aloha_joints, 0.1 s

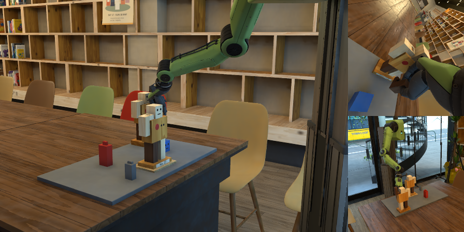R joints 5 40 58 -51 42, 390 -615 153, -26 -23 -94, 66 -75 0, 15, tips 15 29 124, 23 60 126, 6 60 125, -10 43 56. Torso joints 887. Base. Camera 250 897 470, 6 -98 -21, -100 -6 0
[0.090, 0.698, 1.017, -0.890, 0.738, 0.16, 0.015, 0.029, 0.124, 0.023, 0.060, 0.126, 0.006, 0.060, 0.125, -0.010, 0.043, 0.056, 0.887, 0.000, 0.000, 0.000]

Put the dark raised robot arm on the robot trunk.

[0.076, 0.702, 1.033, -0.884, 0.739, 0.00, 0.017, 0.043, 0.120, 0.022, 0.052, 0.123, 0.006, 0.054, 0.122, -0.010, 0.043, 0.056, 0.887, 0.000, 0.000, 0.000]
